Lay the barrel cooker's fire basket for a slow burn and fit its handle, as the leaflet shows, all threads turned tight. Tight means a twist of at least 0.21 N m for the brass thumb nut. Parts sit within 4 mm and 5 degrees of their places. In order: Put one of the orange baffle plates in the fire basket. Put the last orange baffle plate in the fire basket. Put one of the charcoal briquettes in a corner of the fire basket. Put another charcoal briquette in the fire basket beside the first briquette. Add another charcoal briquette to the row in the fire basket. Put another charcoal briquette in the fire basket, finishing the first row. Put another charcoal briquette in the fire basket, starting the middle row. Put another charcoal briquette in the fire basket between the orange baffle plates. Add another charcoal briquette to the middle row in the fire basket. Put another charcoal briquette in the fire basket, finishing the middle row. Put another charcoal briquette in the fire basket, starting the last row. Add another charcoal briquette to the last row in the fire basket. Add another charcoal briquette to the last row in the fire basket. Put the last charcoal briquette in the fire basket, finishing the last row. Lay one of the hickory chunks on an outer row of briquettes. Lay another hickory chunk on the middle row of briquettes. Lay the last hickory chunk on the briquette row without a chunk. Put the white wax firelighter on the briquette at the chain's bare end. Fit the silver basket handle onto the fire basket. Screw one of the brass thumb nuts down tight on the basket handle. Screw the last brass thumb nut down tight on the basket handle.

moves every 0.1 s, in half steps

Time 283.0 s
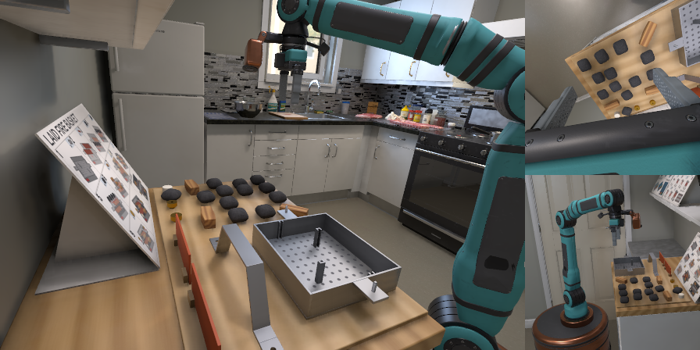C518 R516515456500600500522500402110

R502498498
E500490
R502498498 E500465
E500434
E500412
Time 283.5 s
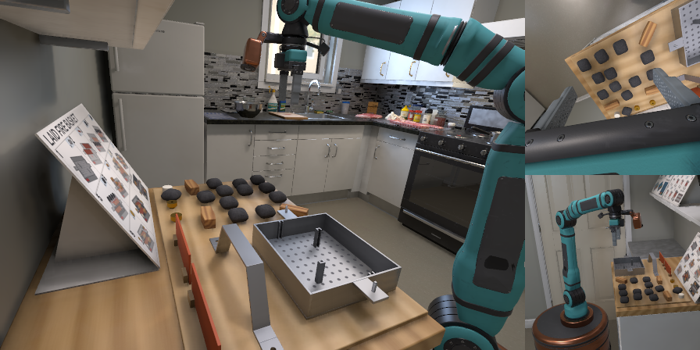C518 R516515456500600500522500402110

E500412
E500436
hold
hold
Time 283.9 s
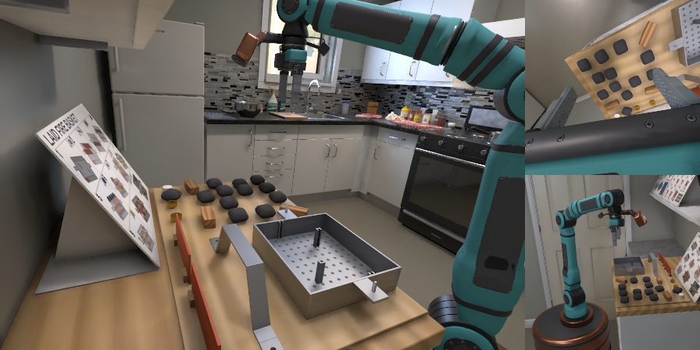C518 R516515456500600500522500402110

hold
hold
hold
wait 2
E496513
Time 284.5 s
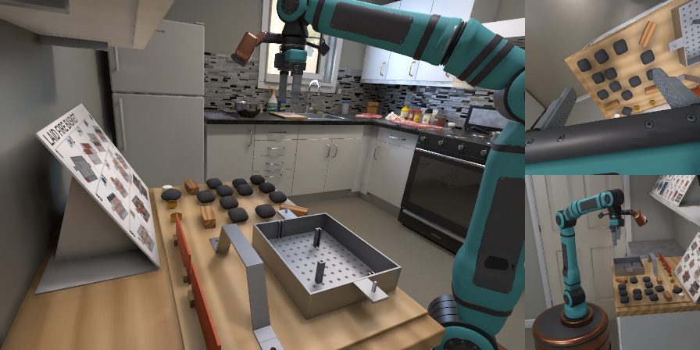C518 R516515456500600500522500402110

E489539
E479574
E469607
E462632
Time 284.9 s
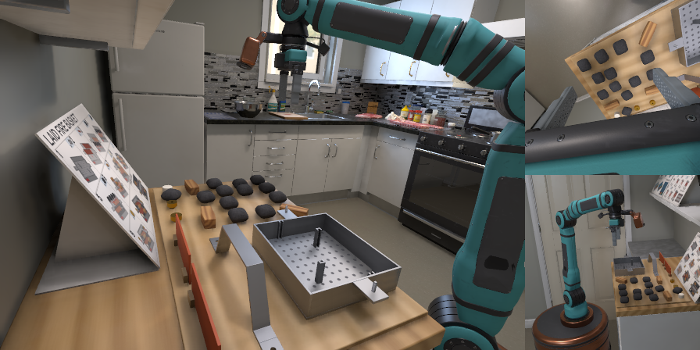C518 R516515456500600500522500402110

E459642
E461636
E467615
E476581
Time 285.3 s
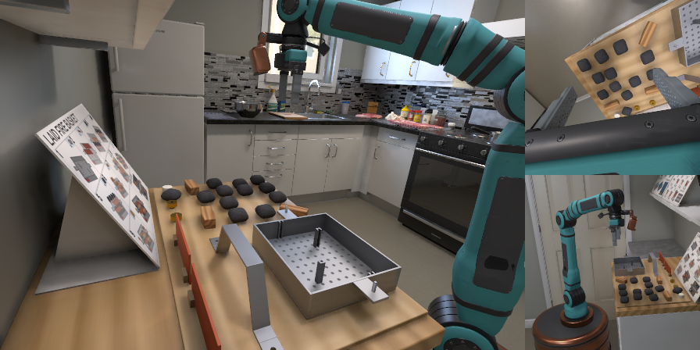C518 R516515456500600500522500402110

hold
hold
hold
hold
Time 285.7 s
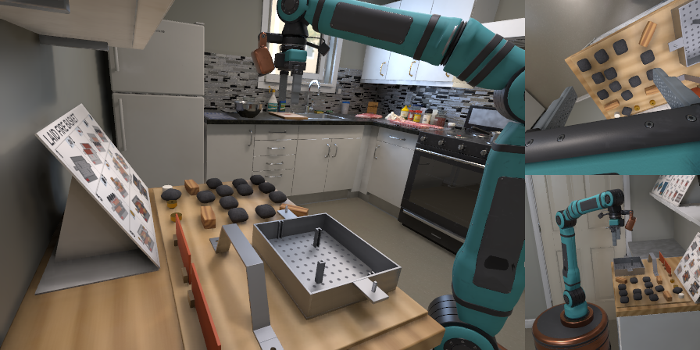C518 R516515456500600500522500402110

hold
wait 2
R487512475500512500500
R470526448500524500460
R449548414500538500460
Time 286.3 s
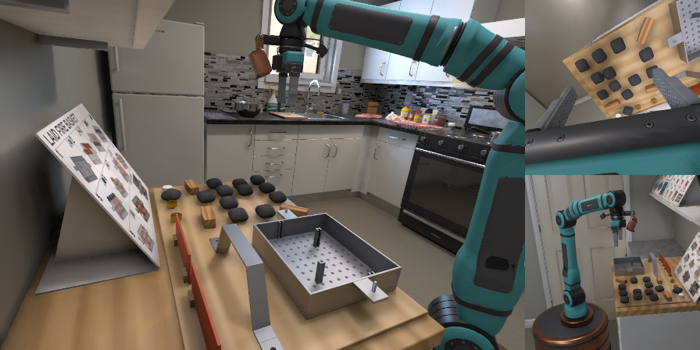C518 R514517453500600500515500401100

R432560389500550500460
R423570373500558502460
R418574367500562502464
R418576365500562502500
